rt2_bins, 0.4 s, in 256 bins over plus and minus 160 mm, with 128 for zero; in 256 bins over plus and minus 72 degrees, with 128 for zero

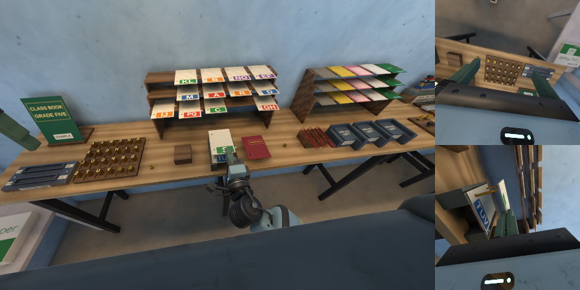R 474 -96 959, 100 3 -1, 1 0 100, 1. L 383 368 1172, 0 0 -100, 0 100 0, 110. Base. Head -8 49. Camera 158 -11 1373, 65 -9 -76, -14 -99 0

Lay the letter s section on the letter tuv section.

0 128 128 113 128 128 128 255 128 128 128 128 128 128 0 128 128 128 128 128
